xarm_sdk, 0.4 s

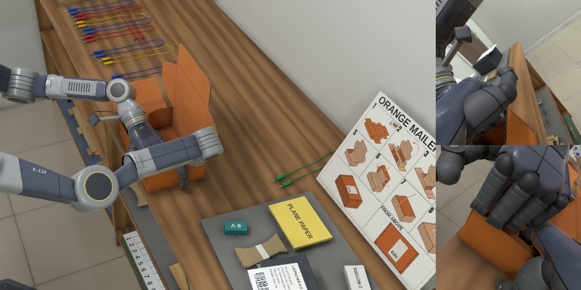R 609 -71 818, -2 -3 -100, -10 100 -2, 33, tips 15 26 124, 20 74 125, 4 73 125, -12 71 121, -28 73 109. L 535 -63 854, 6 -34 -94, -16 92 -35, 0, tips 55 -91 68, 20 -42 64, 5 -41 63, -10 -39 58, -16 -32 62. Base. Camera 216 -1128 1925, 33 68 -65, 92 -40 4
right.set_servo_cartesian([608.6, -71.5, 817.9, -178.6, -1.4, -174.5])
right.set_gripper_position(288)
right.move_thumb(14.6, 25.7, 124.0)
right.move_index(20.3, 73.8, 125.2)
right.move_middle(4.4, 72.6, 124.9)
right.move_ring(-12.0, 71.5, 121.4)
right.move_little(-28.5, 73.3, 109.5)
left.set_servo_cartesian([534.9, -62.8, 854.0, -159.7, 0.3, -170.2])
left.set_gripper_position(0)
left.move_thumb(55.0, -91.1, 67.9)
left.move_index(20.1, -41.7, 63.8)
left.move_middle(5.2, -40.9, 63.1)
left.move_ring(-9.5, -39.4, 57.7)
left.move_little(-16.4, -32.0, 62.3)
base.move(0.0, 0.0, 0.0)

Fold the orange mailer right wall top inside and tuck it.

right.set_servo_cartesian([609.8, -71.7, 816.5, -178.8, -1.2, -174.3])
right.set_gripper_position(568)
right.move_thumb(14.6, 10.7, 124.0)
right.move_index(21.0, 85.2, 125.4)
right.move_middle(3.4, 92.2, 125.0)
right.move_ring(-12.0, 83.5, 121.4)
right.move_little(-27.9, 85.2, 109.3)
left.set_servo_cartesian([533.5, -60.7, 832.7, -161.4, -1.2, -170.3])
left.move_thumb(54.6, -90.5, 68.4)
left.move_index(20.1, -41.7, 63.7)
left.move_middle(5.2, -39.4, 64.2)
left.move_ring(-10.4, -37.3, 58.2)
left.move_little(-15.6, -32.7, 61.3)
base.move(-0.2, 0.0, 0.0)
